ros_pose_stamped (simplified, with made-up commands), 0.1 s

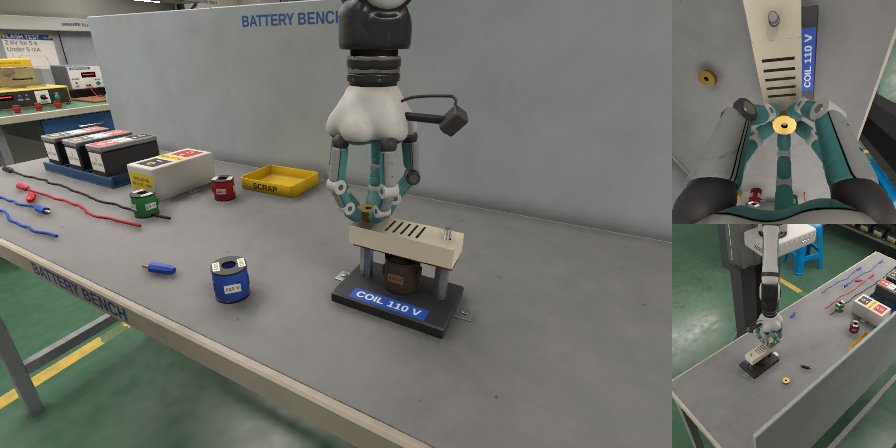R 492 -365 941, 0 0 -100, -58 81 0, 27, tips 0 -21 147, 20 -7 146, 13 17 147, -13 18 147, -19 -6 147. Base. Camera 95 -588 1128, 74 52 -42, 57 -82 -1
pose: {position: {x: 0.4918, y: -0.3652, z: 0.9407}, orientation: {x: 0.305, y: -0.953, z: -0.001, w: 0.000}}
gripper: {position: 0.0271}
thumb: {thumb_x: 0.0000, thumb_y: -0.0211, thumb_z: 0.1474}
index: {index_x: 0.0197, index_y: -0.0071, index_z: 0.1463}
middle: {middle_x: 0.0129, middle_y: 0.0173, middle_z: 0.1467}
ring: {ring_x: -0.0129, ring_y: 0.0179, ring_z: 0.1469}
little: {little_x: -0.0194, little_y: -0.0060, little_z: 0.1467}
base: {forward: 0.0000, left: 0.0000, turn_left: 0.000}

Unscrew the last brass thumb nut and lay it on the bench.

pose: {position: {x: 0.4919, y: -0.3653, z: 0.9407}, orientation: {x: 0.229, y: -0.973, z: -0.001, w: 0.001}}
gripper: {position: 0.0272}
thumb: {thumb_x: 0.0000, thumb_y: -0.0221, thumb_z: 0.1464}
index: {index_x: 0.0207, index_y: -0.0071, index_z: 0.1452}
middle: {middle_x: 0.0122, middle_y: 0.0172, middle_z: 0.1460}
ring: {ring_x: -0.0129, ring_y: 0.0179, ring_z: 0.1459}
little: {little_x: -0.0203, little_y: -0.0060, little_z: 0.1456}
base: {forward: 0.0002, left: -0.0001, turn_left: 0.000}
